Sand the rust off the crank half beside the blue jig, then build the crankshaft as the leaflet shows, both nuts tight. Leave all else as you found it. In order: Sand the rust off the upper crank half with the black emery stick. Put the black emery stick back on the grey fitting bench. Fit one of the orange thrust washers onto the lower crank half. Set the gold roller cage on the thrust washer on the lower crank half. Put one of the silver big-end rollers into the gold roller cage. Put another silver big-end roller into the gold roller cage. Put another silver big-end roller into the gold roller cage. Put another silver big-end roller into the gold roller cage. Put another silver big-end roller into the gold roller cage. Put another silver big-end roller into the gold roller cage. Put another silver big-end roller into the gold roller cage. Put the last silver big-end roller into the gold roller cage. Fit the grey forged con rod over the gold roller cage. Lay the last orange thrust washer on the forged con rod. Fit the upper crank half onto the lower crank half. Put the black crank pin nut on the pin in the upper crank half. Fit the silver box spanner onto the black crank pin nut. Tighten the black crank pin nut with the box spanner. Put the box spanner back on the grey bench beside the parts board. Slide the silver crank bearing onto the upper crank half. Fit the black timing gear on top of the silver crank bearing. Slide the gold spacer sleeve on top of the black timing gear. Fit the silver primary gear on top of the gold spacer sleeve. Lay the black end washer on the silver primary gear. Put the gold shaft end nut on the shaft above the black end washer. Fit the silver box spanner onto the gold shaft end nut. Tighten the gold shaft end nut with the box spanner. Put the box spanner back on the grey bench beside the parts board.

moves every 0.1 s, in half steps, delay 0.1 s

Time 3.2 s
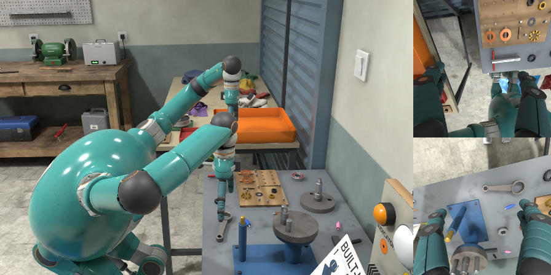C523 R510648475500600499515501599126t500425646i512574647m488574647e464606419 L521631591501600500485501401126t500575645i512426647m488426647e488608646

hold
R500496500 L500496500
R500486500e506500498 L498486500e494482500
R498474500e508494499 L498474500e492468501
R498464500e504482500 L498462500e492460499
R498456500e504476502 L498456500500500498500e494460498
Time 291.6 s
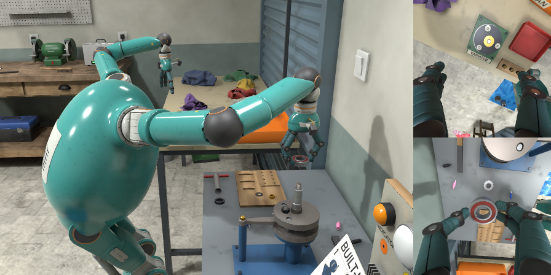C523 R566621491500600500401500483044t500470645i512531646m488531647e508579447 L444622701501600501540500409126t500575645i512426647m488426647e374579683

R479468410
R482478420500498502500
R485486433
R488492451498498500500
R492496469
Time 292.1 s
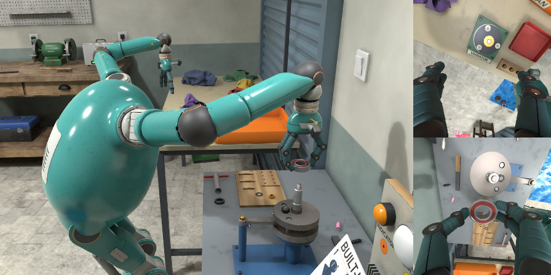C523 R560614467500600500402500481044t500469645i512531646m488531647e495575439 L444622701501600501540500409126t500575645i512426647m488426647e374579683

R497500486
hold
hold
hold
R495500488
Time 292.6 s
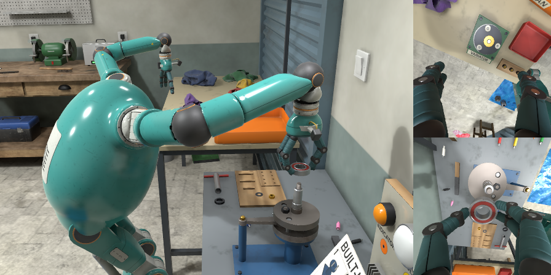C523 R559614463500600499402500480044t500469645i512531646m488531647e492575437 L444622701501600501540500409126t500575645i512426647m488426647e374579683

R492504473502500500500
R491508461504500502500
R491514461
R494524473e485504491
R499534490
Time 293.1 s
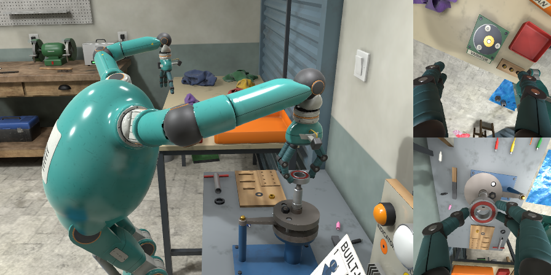C523 R557617455499600501402499480044t500469645i512531646m488531647e488574436 L444622701501600501540500408126t500575645i512426647m488426647e374579683

R500536500
R498538500
R500538500
R500538500
R500530500
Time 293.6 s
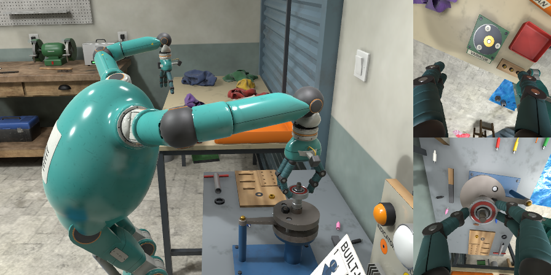C523 R557627455499600501402499480044t500469645i512531646m488531647e486574435 L444622701501600501540500409126t500575645i512426647m488426647e374579683

R498520500
R500510500
R500502500
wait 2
R500500500
R500502500
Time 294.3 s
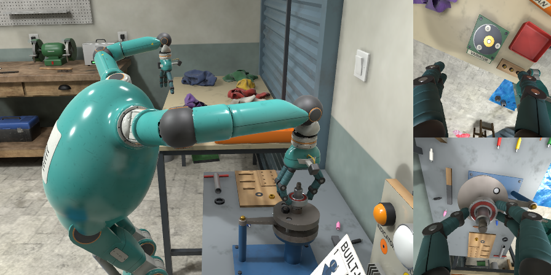C523 R557631455499600501402499480044t500469645i512531646m488531647e486574434 L444622701501600501540500409126t500575645i512426647m488426647e374579683

R500506500
R500508502
R500508502
R500508500
R500508498
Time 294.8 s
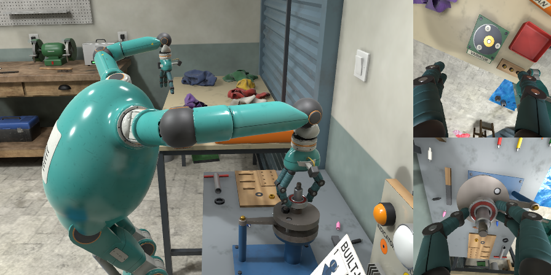C523 R557633455499600501402499480044t500469645i512531646m488531647e486574434 L444622701501600501540500409126t500575645i512426647m488426647e374579683

R498508500
R500508500
R500510498
R500508500
R500506500
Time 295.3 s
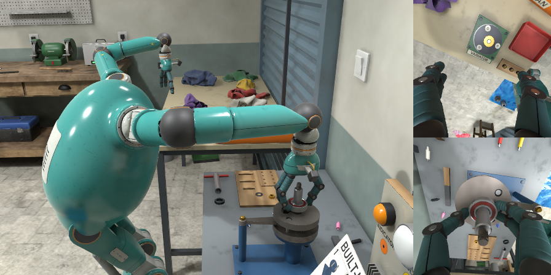C523 R557636455499600501402499480044t500469645i512531646m488530647e486575434 L444622701501600501540500409126t500575645i512426647m488426647e374579683

hold
R500500500
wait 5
Rt500510498i500493499m500492498
Rt500504499i500497499m500497499
Rt500499500i500501500m500501500
Rt500498500i500502500m500502500
Rt500497500i500503500m500503500
Rt500496500i500504500m500504500
Rt500493500i500507500m500507500
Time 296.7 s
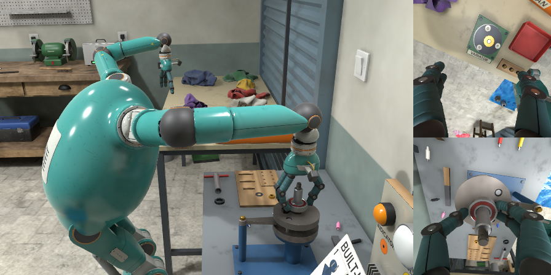C523 R557636455499600501402499480048t500467645i512533646m488533647e486574434 L444622701501600501540500409126t500575645i512426647m488426647e374579683

R500500498i500505500
Rm500504500
hold
hold
R500484500
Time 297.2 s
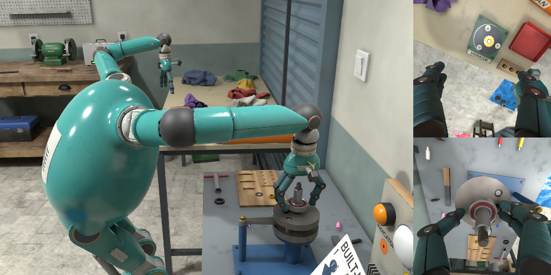C523 R557636455499600501402499480061t500460645i512538646m488539647e486574434 L444622701501600501540500409126t500575645i512426647m488426647e374579683

R498466500
R500470500
hold
R500500502
hold
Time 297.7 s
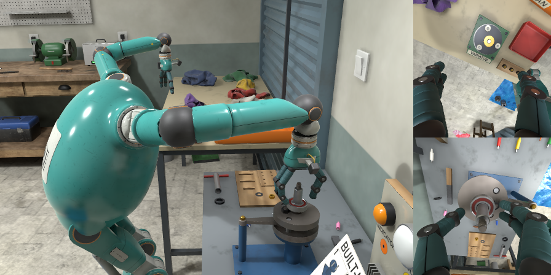C523 R557631455499600501402499480061t500460645i512538646m488539647e486574434 L444622701501600501540500409126t500575645i512426647m488426647e374579683

Ri500501500
Rt500496501i500504501m500504501
Rt500487503i500514502m500514502
Rt500476503i500526502m500524502
Rt500472500i500528500m500525500
Rt500477498i500519499m500522498
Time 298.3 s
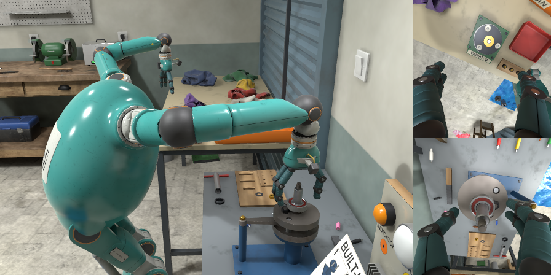C523 R557631455499600501402499480096t500443649i512557649m488556649e486574434 L444622701501600501540500409126t500575645i512426647m488426647e374579683

Rt500487497i500513497m500514497
Rt500494498i500506498m500508498
Ri500504499m500503499
hold
B498498493
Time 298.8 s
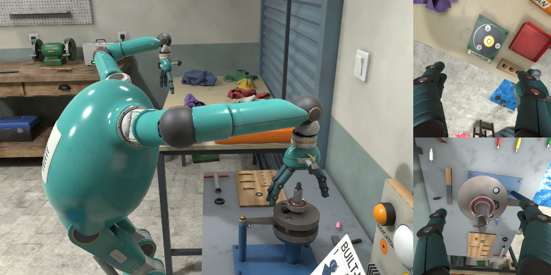C523 R557631455499600501402499480126t500425646i512574646m488574646e486574434 L444622701501600501540500409126t500575645i512426647m488426647e374579683

B494495480
B490490463
B485486449
B482484438
B480483433
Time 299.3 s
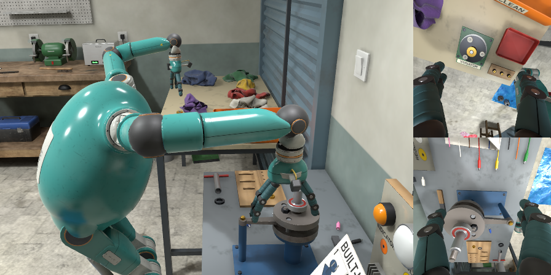C523 R541631432499600501400499492126t500424645i512574647m488574646e471574423 L460622690501600500529500404126t500575645i512426647m488426647e385579681

B480483432
B482484436
B484486444
B488489457
B492493472
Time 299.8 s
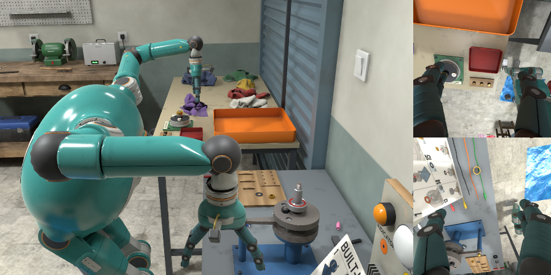C523 R503631393500600502401499516126t500425645i512574647m488574646e432574400 L485621663501600501505501400126t500575645i512426647m488426647e411579672

R502498502
hold
hold
hold
hold
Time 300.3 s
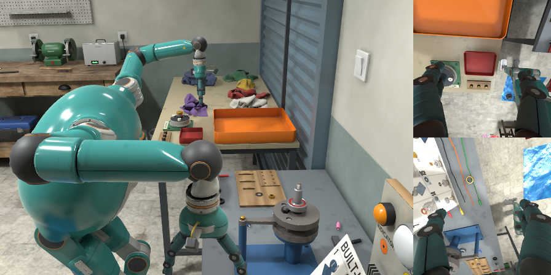C523 R498631389499600502402499519126t500425645i512574647m488574646e424574397 L488622660501600500502500400126t500575645i512426647m488426647e416579669

hold
hold
hold
R500508530t500509500i500492500m500491500
R499518564t500513500i500488500m500488500
R493526594t500512500i500489500m500488500
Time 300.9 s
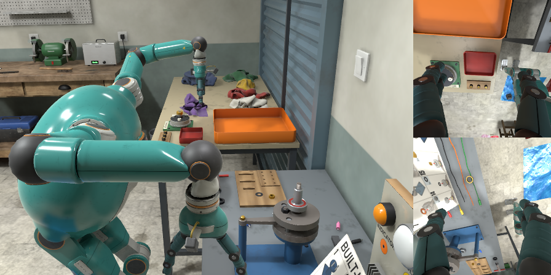C523 R498631391499600502402499519126t500426646i512572647m488572647e424574397 L488622660501600500502500400126t500575645i512426647m488426647e416579669

R488530611500502500500t500509500i500489500m500489500
R485534619t500507500i500489500m500489500
R483534619t500506500i500489500m500489500
R481534619502502500500t500506500i500489500m500489500
R481536619t500506500i500489498m500488497
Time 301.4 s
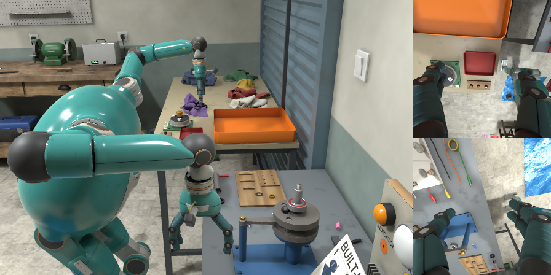C523 R495640420500600501402500520093t500442646i512554647m488553647e424573398 L488622660501600500502500400126t500575645i512426647m488426647e416579669

R483536619t500507500i500489494m500488493
R485534619500502500500t500508500i500488489m500488487
R489534620t500509498i500488486m500489487
R495536620t500509494i500490489m500495492e607536518
R501536620502502502500t500509491i500497494m500497495
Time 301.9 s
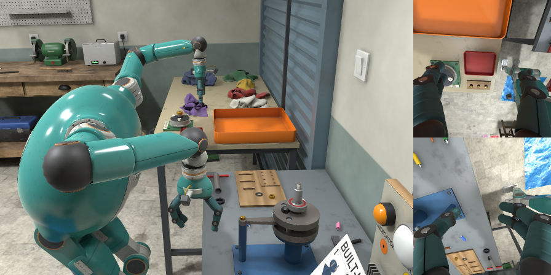C523 R490649453500600500402500521064t500453646i512535637m488534635e441579398 L488622660501600500502500400126t500575645i512426647m488426647e416579669

R507534621502504500500t500510488i500498498m500498498
R511536619t500511492i500500499m500499498
R517534620500502500500t500510499i500493498m500493498e622546581
R525532618t500498501i500499500m500499500e613542597
R531532619500502500500t500499496e599540604
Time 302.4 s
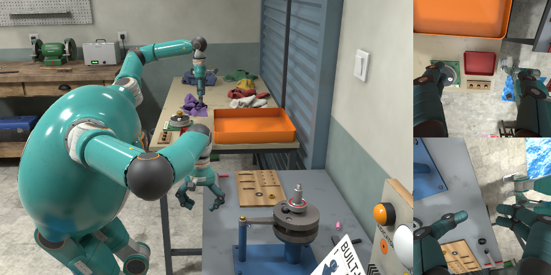C523 R493659485500600500403500523043t500469634i512529630m488529630e475592413 L488622660501600501502501400126t500575645i512426647m488426647e416579669

R533532617t500499495
R538530615t500501498i500499500m500499500
R540526615t500507499i500493498m500493498
R538524611500502498500t500499500i500499500m500499500
R527518592t500500498i500502500m500502500
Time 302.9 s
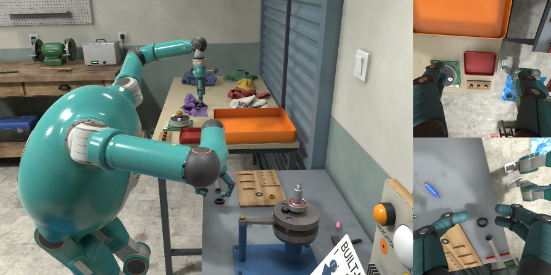C523 R503667517499600500403499524041t500469631i512527630m488527630e497602443 L488622660501600501502501400126t500575645i512426647m488426647e416579669

R515512565t500498499
R507506535502500500500
hold
hold
hold
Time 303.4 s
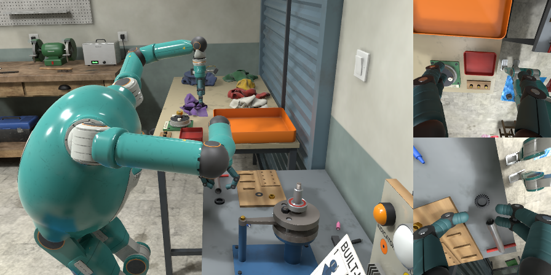C523 R507670532500600500403500525042t500469630i512529630m488529630e501606458 L488622660501600500502500400126t500575645i512426647m488426647e416579669

R500518500
R500538500e500512502
R500550498e498520502
R502550498500500498500
R500542500
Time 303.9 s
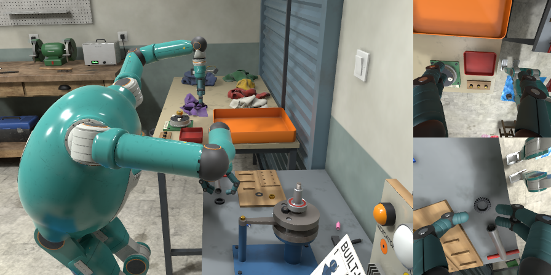C523 R507676532500600500403500525042t500469630i512529630m488529630e501609458 L488622660501600500502500400126t500575645i512426647m488426647e416579669

R500532500
R500520500
R500514500
R500508500
hold
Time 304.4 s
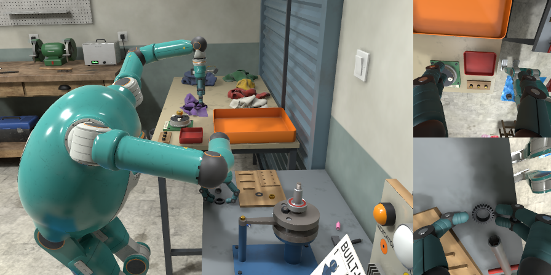C523 R507684532500600500403500525042t500469630i512529630m488529630e501613458 L488622660501600500502500400126t500575645i512426647m488426647e416578669

hold
hold
Rt500508500i500495501m500496501
hold
Ri500495500m500495500
Ri500495500m500495500
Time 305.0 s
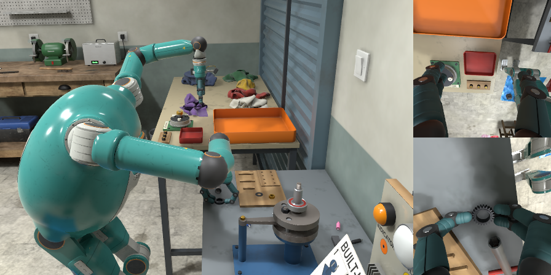C523 R507685532500600500403500525033t500476630i512525631m488526631e501613459 L488622660501600500502500400126t500575645i512426647m488426647e416578669

Ri500495500m500495500
Rt500496500i500495500m500495500
Ri500495500m500498500
Rt500500499i500499499
Rt500504499i500499499m500499499
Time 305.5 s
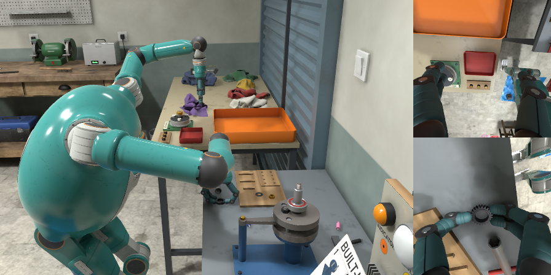C523 R507685532500600500403500525029t500474630i512519631m488521631e501613458 L488622660501600500502500400126t500575645i512426647m488426647e416578669

Rt500508497i500497498m500496498
Rt500506498
Ri500495499m500496499
Ri500495498
Rm500496499
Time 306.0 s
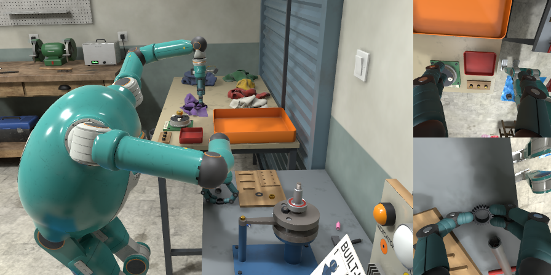C523 R507685532500600500403500525025t500477629i512519631m488520630e501613458 L488622660501600500502500400126t500575645i512426647m488426647e416578669

hold
R500492500m500496498
R500480500t500505498
R507462488
R518446469
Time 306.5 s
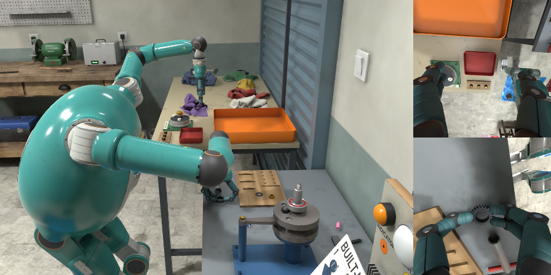C523 R507682532500600500403500525025t500477629i512519631m488520630e501612458 L488622660501600500502500400126t500575645i512426647m488426647e416578669

R532432452500498500500
R541424439
R545420431500498500500
R546418427500496500500
R546420425
